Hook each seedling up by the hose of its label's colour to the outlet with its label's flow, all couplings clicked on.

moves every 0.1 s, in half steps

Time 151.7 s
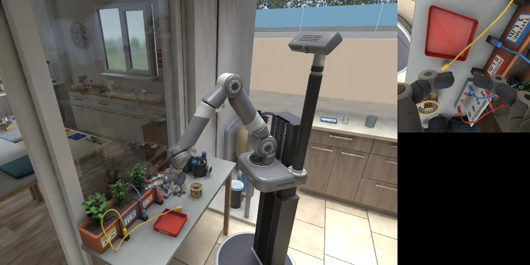C524 R463699498477596515405475518027t500473658i530624657m500524660r470625657e537557516

R532514544491550480500
R526528540494550481500
R518540536496552482500
R515550531499552484500
R511558526503550484500
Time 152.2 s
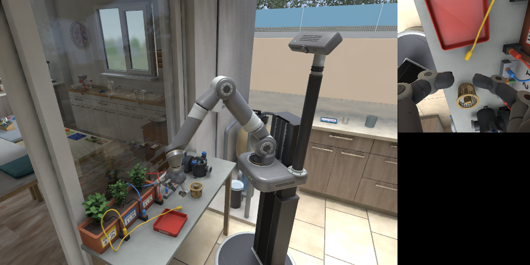C524 R470707509501599514423492563027t500473658i530624657m500524660r470625657e528563519

R508556525504544486500e448544501
R507548521504538488500e455538505
R504532518504528492500
R500520513503518497500
R498510507
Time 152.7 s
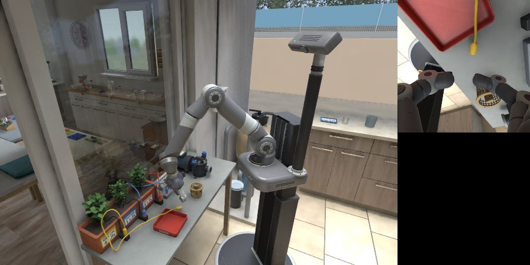C524 R472719514516598515446496584027t500473658i530624657m500524660r470625657e518572519

R498502501500502500500
R500500500
hold
Rt500498500m500502500
R499504503502496499500t500496500m500505500
R499512504501490497500
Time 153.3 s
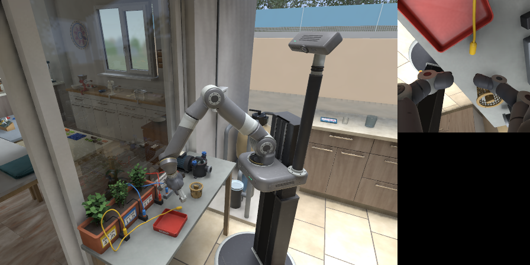C524 R472720514516597516446495584031t500472658i530624657m500526660r470625657e517573519

R498526507503482495500
R496538512504472494500
R494546515504466492500
R495552516506462492500
R495552516506464492500
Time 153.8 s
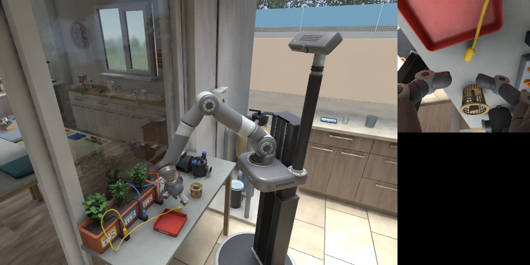C524 R471730518517596524425497566036t500469658i530624657m500529660r470625657e510581517

R496546514506468492500
R498532511504476492500
R500520506503484495500
R499510503
hold
